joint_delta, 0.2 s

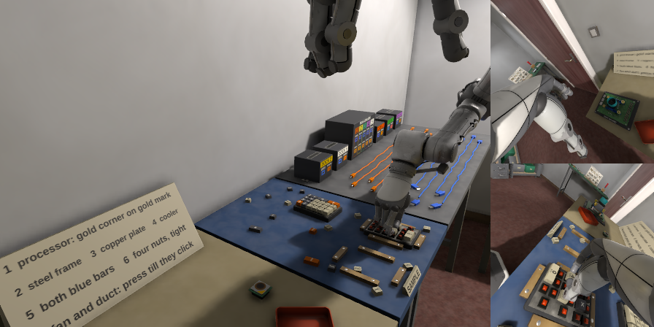R joints -39 45 -14 135 26 -45 0, 277 -342 30, -1 0 -100, 89 46 -1, 3, tips 17 37 123, 19 65 124, 6 48 72, -11 44 65. L joints 98 46 -63 85 -109 88 -121, 673 47 521, 0 0 -100, -100 0 0, 104, tips 9 10 133, 25 -112 135, 6 -113 135, -11 -113 131. Torso joints 862. Base. Camera 874 288 542, -28 -89 -36, -95 32 -4

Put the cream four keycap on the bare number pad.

R501498498497498501499501t500499500i500501500m500500500r500500500 B500500500
